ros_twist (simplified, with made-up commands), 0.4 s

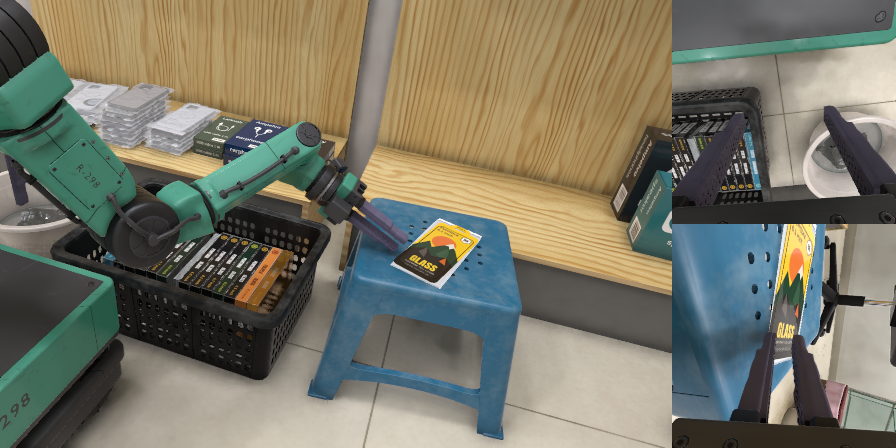R 445 -586 290, 4 -88 -48, -9 -48 87, 16. L 277 62 296, 0 0 -100, 0 100 0, 80. Camera -315 -632 796, 82 17 -55, 28 -95 12

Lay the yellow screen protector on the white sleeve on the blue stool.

right_twist: {linear: {x: 0.000, y: 0.029, z: 0.022}, angular: {x: 0.00, y: 0.00, z: 0.00}}
right_gripper: {position: 0.016}
left_twist: {linear: {x: 0.000, y: 0.000, z: 0.000}, angular: {x: 0.00, y: 0.00, z: 0.00}}
left_gripper: {position: 0.080}
